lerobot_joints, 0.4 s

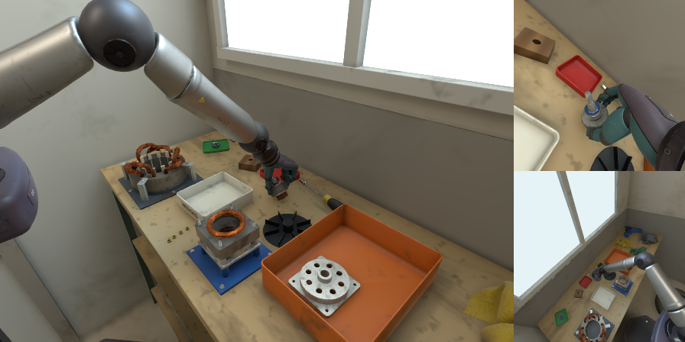R joints 30 71 26 71 -20 9 -16, 704 -110 869, -2 3 -100, 99 12 -1, 50, tips 17 14 125, 23 80 125, 6 79 125, -10 43 56, -22 42 51. Torso joints 798. Base. Camera 221 -652 1360, 52 69 -51, 78 -62 -5
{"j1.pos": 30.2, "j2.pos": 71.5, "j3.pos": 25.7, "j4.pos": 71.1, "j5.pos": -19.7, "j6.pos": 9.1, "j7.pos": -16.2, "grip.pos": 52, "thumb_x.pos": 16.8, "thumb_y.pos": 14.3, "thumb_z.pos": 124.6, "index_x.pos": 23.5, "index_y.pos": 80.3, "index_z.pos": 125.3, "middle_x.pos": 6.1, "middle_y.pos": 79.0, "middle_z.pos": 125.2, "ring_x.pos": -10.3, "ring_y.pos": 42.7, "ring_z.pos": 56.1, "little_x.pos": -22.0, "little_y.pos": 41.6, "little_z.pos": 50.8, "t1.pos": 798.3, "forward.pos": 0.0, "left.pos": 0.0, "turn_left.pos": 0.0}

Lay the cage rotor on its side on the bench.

{"j1.pos": -2.1, "j2.pos": 68.1, "j3.pos": -14.0, "j4.pos": 77.3, "j5.pos": -11.6, "j6.pos": -4.1, "j7.pos": -1.5, "grip.pos": 37, "thumb_x.pos": 19.9, "thumb_y.pos": 50.7, "thumb_z.pos": 114.4, "index_x.pos": 22.5, "index_y.pos": 61.9, "index_z.pos": 122.3, "middle_x.pos": 6.2, "middle_y.pos": 60.2, "middle_z.pos": 119.9, "ring_x.pos": -10.5, "ring_y.pos": 43.0, "ring_z.pos": 56.0, "little_x.pos": -21.4, "little_y.pos": 41.2, "little_z.pos": 51.1, "t1.pos": 798.5, "forward.pos": -0.1, "left.pos": 0.0, "turn_left.pos": 0.0}
